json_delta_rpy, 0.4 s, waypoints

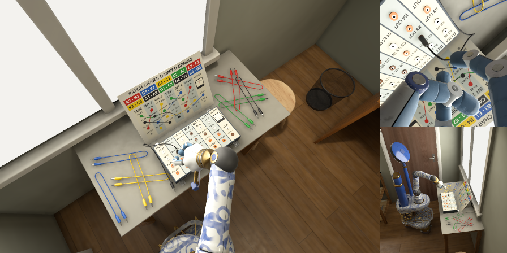R 445 -193 185, 48 25 -84, 79 30 54, 26, tips 0 28 102, 15 9 146, -15 9 147. Base. Camera 264 -94 995, 30 -22 -93, -58 -82 1

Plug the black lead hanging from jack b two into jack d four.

{"arm": {"position": {"x": -46.6, "y": 63.7, "z": -88.9}, "rotation": {"roll": -3.7, "pitch": 2.5, "yaw": -30.1}, "thumb": {"thumb_x": 0.0, "thumb_y": 0.0, "thumb_z": -0.3}, "index": {"index_x": 0.0, "index_y": -0.1, "index_z": 0.1}, "middle": {"middle_x": 0.1, "middle_y": -0.1, "middle_z": 0.1}}, "base": {"forward": 0.1, "left": -0.1, "turn_left": 0.0}}
